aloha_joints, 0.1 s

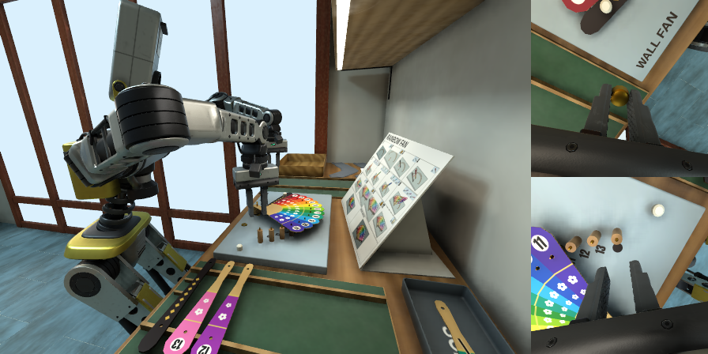R joints 115 44 -112 113 -75 80 -38, 399 -169 920, 0 0 -100, -98 -21 0, 24. L joints 123 36 -126 92 116 -75 131, 482 198 939, 0 0 -100, -100 6 0, 20. Torso joints 332. Base. Camera 389 -778 1186, 6 96 -27, 100 -7 -4
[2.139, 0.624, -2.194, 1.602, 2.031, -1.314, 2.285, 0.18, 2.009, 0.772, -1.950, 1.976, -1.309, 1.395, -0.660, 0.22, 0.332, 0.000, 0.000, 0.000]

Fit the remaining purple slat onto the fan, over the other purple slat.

[2.140, 0.623, -2.194, 1.603, 2.031, -1.315, 2.286, 0.00, 2.058, 0.960, -1.997, 2.047, -1.335, 1.437, -0.604, 0.22, 0.331, 0.000, 0.000, 0.000]
